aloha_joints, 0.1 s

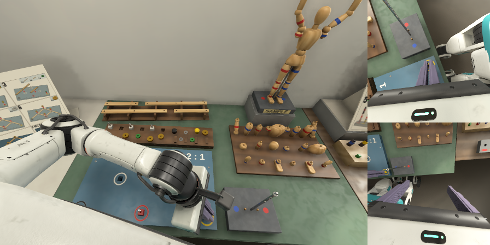R joints 101 85 -70 132 -67 112 -128, 280 -342 300, 0 0 -100, 0 -100 0, 128. L joints 52 28 -85 132 -127 80 10, 241 -25 63, 0 -38 -93, -100 0 0, 5. Torso joints 339. Base. Head 16 50. Camera 144 22 564, 62 18 -76, 28 -96 0
[0.914, 0.481, -1.487, 2.311, -2.223, 1.397, 0.167, 0.04, 1.763, 1.475, -1.218, 2.302, -1.173, 1.953, -2.233, 1.00, 0.339, 0.000, 0.000, 0.000, 0.281, 0.868]

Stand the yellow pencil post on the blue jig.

[0.901, 0.485, -1.500, 2.295, -2.241, 1.380, 0.156, 0.00, 1.762, 1.474, -1.219, 2.300, -1.175, 1.953, -2.235, 1.00, 0.339, 0.000, 0.000, 0.000, 0.281, 0.868]
